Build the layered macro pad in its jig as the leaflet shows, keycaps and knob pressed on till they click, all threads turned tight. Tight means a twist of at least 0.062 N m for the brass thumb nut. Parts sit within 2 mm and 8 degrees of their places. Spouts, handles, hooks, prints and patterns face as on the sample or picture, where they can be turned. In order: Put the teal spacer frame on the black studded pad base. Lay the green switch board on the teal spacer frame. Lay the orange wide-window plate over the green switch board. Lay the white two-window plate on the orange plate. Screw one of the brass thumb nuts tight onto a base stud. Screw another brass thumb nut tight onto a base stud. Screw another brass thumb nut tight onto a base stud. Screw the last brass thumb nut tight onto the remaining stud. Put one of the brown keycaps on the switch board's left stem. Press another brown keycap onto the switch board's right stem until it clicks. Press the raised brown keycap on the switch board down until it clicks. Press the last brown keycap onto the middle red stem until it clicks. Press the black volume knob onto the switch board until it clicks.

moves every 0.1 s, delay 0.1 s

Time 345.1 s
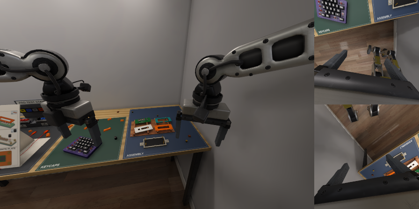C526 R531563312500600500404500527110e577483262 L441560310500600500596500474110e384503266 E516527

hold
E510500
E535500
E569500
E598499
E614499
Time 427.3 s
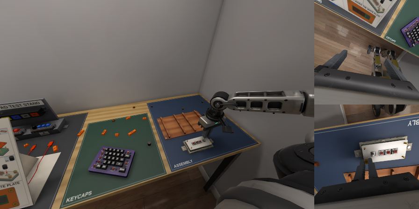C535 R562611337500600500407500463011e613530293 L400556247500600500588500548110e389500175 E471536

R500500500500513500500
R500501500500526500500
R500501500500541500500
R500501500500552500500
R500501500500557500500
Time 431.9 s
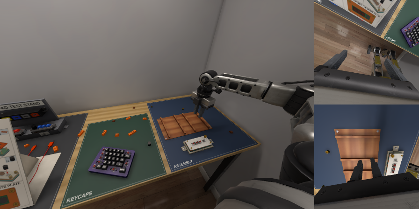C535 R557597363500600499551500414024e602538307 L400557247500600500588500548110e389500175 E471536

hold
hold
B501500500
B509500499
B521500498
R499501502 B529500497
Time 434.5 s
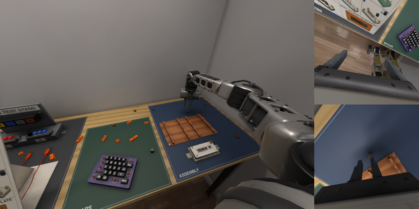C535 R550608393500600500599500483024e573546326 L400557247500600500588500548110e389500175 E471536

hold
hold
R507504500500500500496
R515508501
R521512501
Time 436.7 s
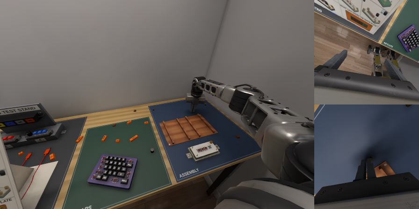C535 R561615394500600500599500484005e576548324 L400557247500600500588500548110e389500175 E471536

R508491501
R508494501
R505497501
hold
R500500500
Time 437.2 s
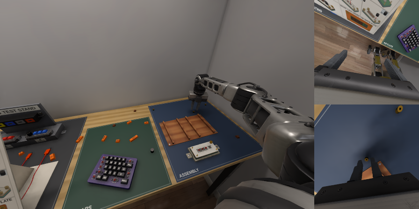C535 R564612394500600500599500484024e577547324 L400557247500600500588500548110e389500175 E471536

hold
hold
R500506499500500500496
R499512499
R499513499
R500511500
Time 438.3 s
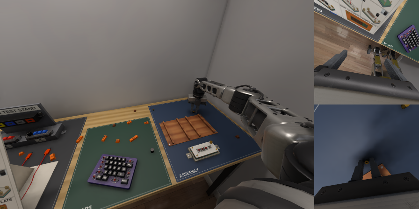C535 R564618394500600500599500483020e575549324 L400557247500600500588500548110e389500175 E471536

R500500500
R500500500500500500496
hold
R500500500500500500496
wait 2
R500492500
R500483500500499500500
R500476498500497500500
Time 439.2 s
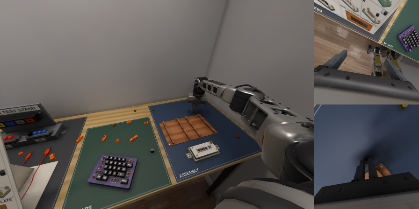C535 R564614394500600500599500484011e577548324 L400557247500600500588500548110e389500175 E471536

R501474495500493500500
R502478487500482500500
R502484479499469500500
R502491471499458500500
R502495467499452501500
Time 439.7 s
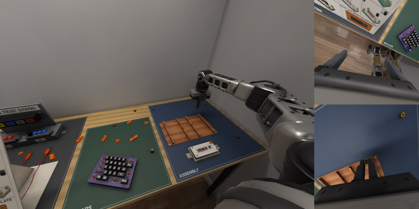C535 R565604385501600500596499528011e589543318 L400557247500600500588500548110e389500175 E471536

R503497464499450501500
R503497464500449500500
R502498465500448500500
R502498465499448500500
R502498465499449500500
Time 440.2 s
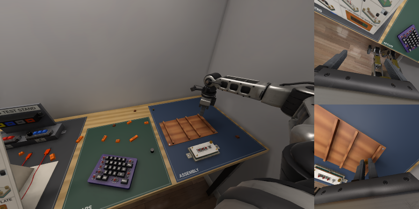C535 R566602366500600501532499595011e604538305 L400557247500600500588500548110e389500175 E471536

R503499465499449500500
R502499465499449501500
R502500465499449500500
R502501465500448500500
R503503465500448500500
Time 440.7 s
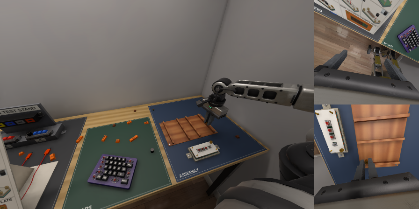C535 R567602347500600501440500580011e613531293 L400557247500600500588500548110e389500175 E471536

R503503465499449500500e511490478
R502503465499449500500e510492477
R502503465500448500500
R502504465500449500500
R502505471499457500500
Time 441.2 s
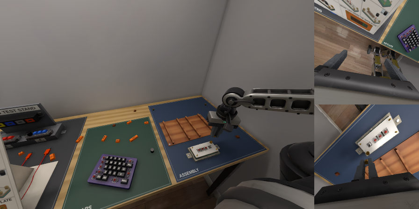C535 R569604328500600501400500497011e617524280 L400556247500600500588500548110e389500175 E471536

R502507478499467500500
R501509488500481500500
R500509495500493500500
R500506499
hold
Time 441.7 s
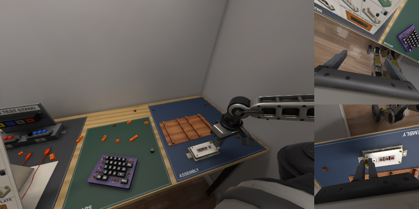C535 R569608321500600500406500465011e618522278 L400556247500600500588500548110e389500175 E471536

hold
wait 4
R499500499
R499501497
R499502496
R500502496
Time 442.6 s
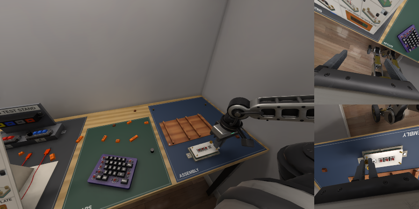C535 R569608321500600500406500465011e618522278 L400556247500600500588500548110e389500175 E471536

R500502497
R500503498
R500505499
R500505500
R500505500
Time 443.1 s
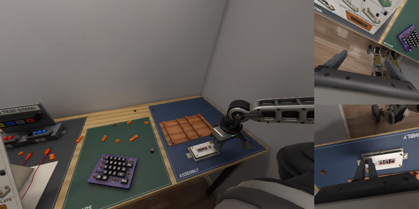C535 R569610320500600500406500466011e618522278 L400556247500600500588500548110e389500175 E471536

R500505500
R500504500
hold
hold
R500501500500512500500
R500501500500526500500e501503499
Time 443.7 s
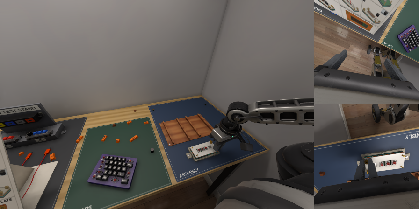C535 R569612320500600500405500468011e618522279 L400556247500600500588500548110e389500175 E471536

R500501500500541500500
R500501500500552500500
R500501500500557500500
R500501500500558500500e501504498
R499501500500559500500
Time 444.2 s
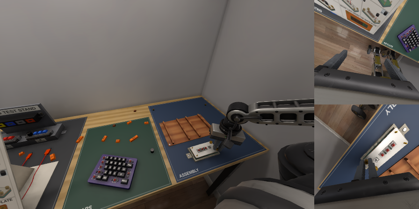C535 R569612320500600500414500551011e618524278 L400557247500600500588500548110e389500175 E471536

R499501500500559500500
R499501500500558500500
R500501500500558500500
R500501501500559500500e501504499
R499501501500559500500
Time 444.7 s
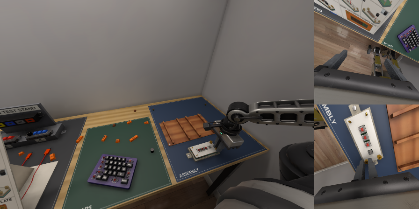C535 R569612319500600500506500600011e618524278 L400556247500600500588500548110e389500175 E471536

R499501501500559500500
R499501501500558500500
R500501501500558500500
R500501501501559500500e501504498
R500501501501559500500
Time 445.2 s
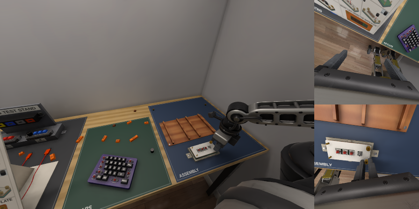C535 R569612319500600500591500541011e619525278 L400557247500600500588500548110e389500175 E471536

R500501501500559500500
R500501501500559500500
R500501501500559500500
R500501501500558500500e502504497
R500501501500558500500
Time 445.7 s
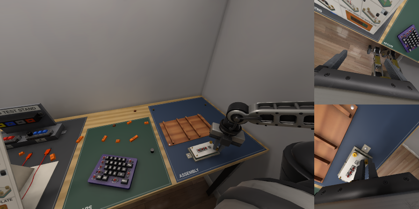C535 R569612319500600500578500437011e619526277 L400557247500600500588500548110e389500175 E471536

R500501501500559500500
R500501501500557500500
R500501501500546500500
R500501501500533500510
R500501501500518500508
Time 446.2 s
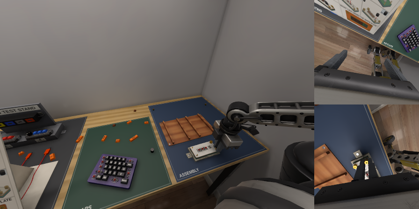C535 R569611320500600500493500400011e619526277 L400556247500600500588500548110e389500175 E471536

R500500500500506500500
R500500499500501500500
hold
R500500500
hold
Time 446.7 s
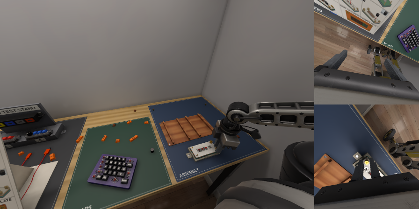C535 R569612320500600500482500402019e619526277 L400556247500600500588500548110e389500175 E471536

hold
R500500500500488500500e500503500
R500500500500473500500
R500500500500458500500
R500500500500448500500
R500500500500443500500e500500500
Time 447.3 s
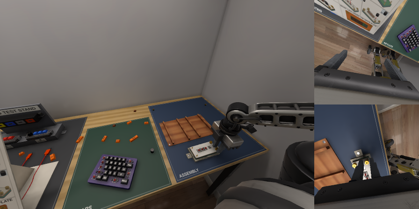C535 R569612319500600500539500408019e619527277 L400557247500600500588500548110e389500175 E471536

R500500500501441500500
R500500500500441500500
R500500500500441500500
R500500501500441500500
R500500500500441500500e501499499
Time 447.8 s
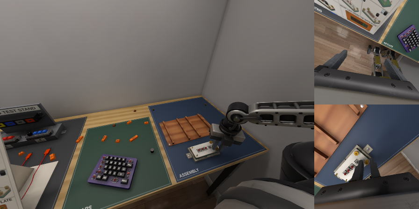C535 R569612320500600500600500493019e618525278 L400557247500600500588500548110e389500175 E471536

R500500500500441500500
R500500500500441500500
R500500500500441500500e500500500
R500500500500441500500
R500500500500441500500
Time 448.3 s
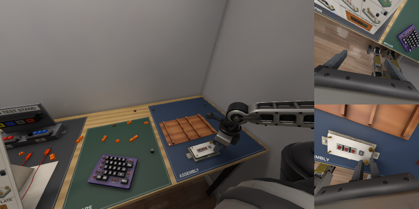C535 R569612320500600500551500586019e618525278 L400557247500600500588500548110e389500175 E471536

R500500500500441500500
R500500500500441500500
R500500500500441500500e500500500
R500500500500441500500
R500500500500441500500
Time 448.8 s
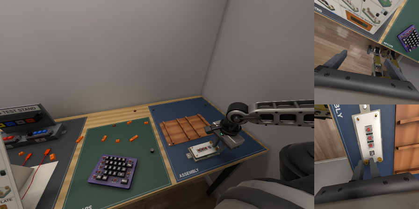C535 R569612320500600500446500584019e618524278 L400557247500600500588500548110e389500175 E471536

R500500499500441500500
R500500500500441500500e500500500
R501500500500441500500
R500500501500443500500
R500500500500453499500
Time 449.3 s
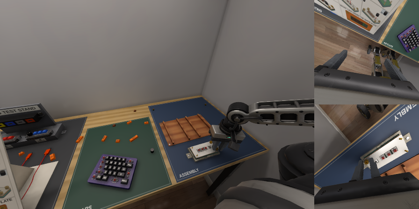C535 R569612320500600500400500491019e618523279 L400557247500600500588500548110e389500175 E471536

R500500500500466500487
R500500500500482500500
R500500500500494500500
hold
R500500500500502500500
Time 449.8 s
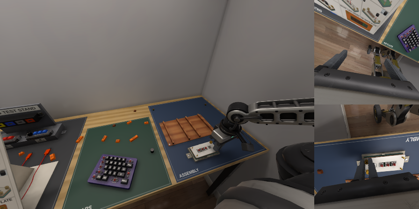C535 R569612320500600500408500460011e618522279 L400557247500600500588500548110e389500175 E471536

R500500500500512500500e501505498
R500500500500526500500
R500500500500541500500
R500500500500552500500
R500500500500558500500
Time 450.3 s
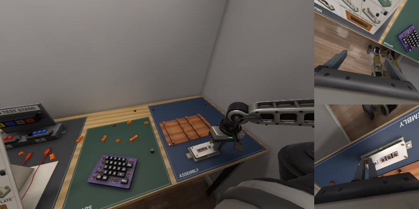C535 R569612320500600500401500516011e618523278 L400557247500600500588500548110e389500175 E471536

R500500500500559500500
R500500500500559500500e501503498
R500500500500559500500
R500500500500559500500
R500500501500559500500
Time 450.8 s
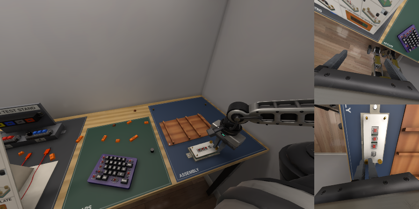C535 R569611319500600500470500595011e618524278 L400556247500600500588500548110e389500175 E471536

R500500501500559500500
R500500501500559500500e501503499
R500500501501559500500
R500500501501559500500
R500500501501559500500e501503498
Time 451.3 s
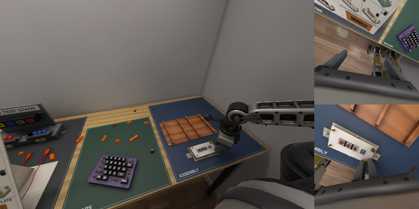C535 R569612320500600500572500570011e618525278 L400557247500600500588500548110e389500175 E471536

R500500501500559500500
R500500501500559500500
R500500501501559500500
R500500501501559500500e500503499
R500500501501559500500
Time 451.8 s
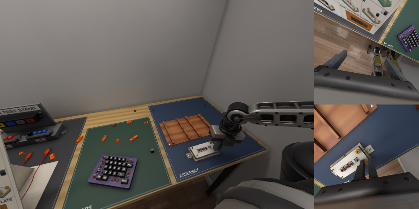C535 R569612319500600500594500467011e619526277 L400557247500600500588500548110e389500175 E471536

R500500501500559500500
R500500501500559500500
R500500501501559500500e501505497
R500500501501557500500
R500500501500547500500
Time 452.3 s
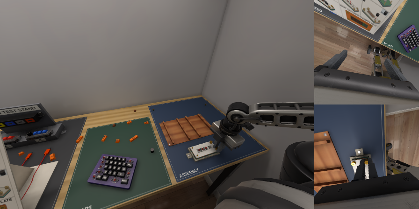C535 R569612320500600500514500401011e619527277 L400556247500600500588500548110e389500175 E471536

R500500501500534500510
R500500500500518500508
R500500500500506500500
R500500500500501500500
R500500500
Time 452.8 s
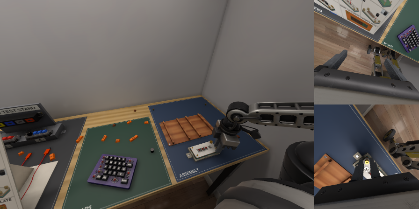C535 R569612320500600500482500402019e619527277 L400556247500600500588500548110e389500175 E471536

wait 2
R500500499500488500500
R500500499500473500500
R500500500500458500500
R500500500500448500500
R500500500500443500500e501499499
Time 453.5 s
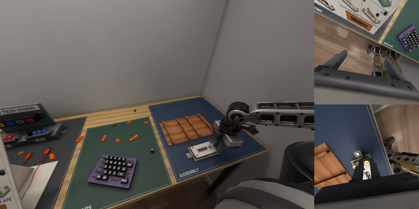C535 R569612319500600500529500404019e619526277 L400556247500600500588500548110e389500175 E471536

R500500500500441500500
R500500500500441500500
R500500500500441500500
R500500500500441500500e500499500
R500500500500441500500
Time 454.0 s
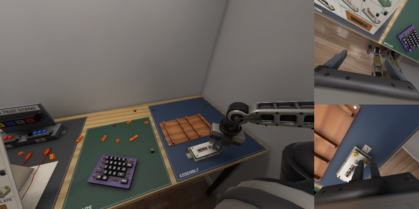C535 R569612319500600500598500482019e618525277 L400557247500600500588500548110e389500175 E471536

R500500500500441500500
R500500500500441500500e500499500
R500500500500441500500
R500500500500441500500
R500500500500441500500e500500500
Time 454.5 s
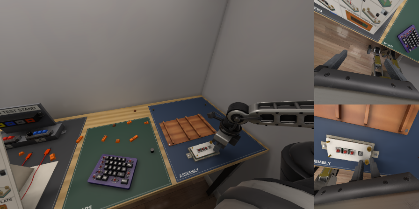C535 R569612320500600500561500580019e618524278 L400557247500600500588500548110e389500175 E471536

R500500500500441500500
R500500500500441500500
R500500500500441500500
R500499500500440500500
R500500500500441500500e500500500
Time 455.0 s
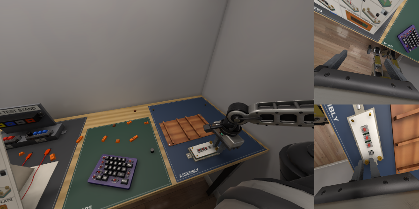C535 R569612319500600500456500590019e618523278 L400557247500600500588500548110e389500175 E471536

R500500500500441500500
R500500500500441500500
R500500500500441500500
R500500500500443500500e500501500
R500500500500453500500
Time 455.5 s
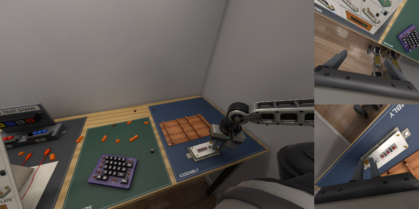C535 R569612319500600500400500501019e618523278 L400557247500600500588500548110e389500175 E471536

R500500500500466500487
R500500500500482499500
hold
R500500500500499500500
R500500500500502500500
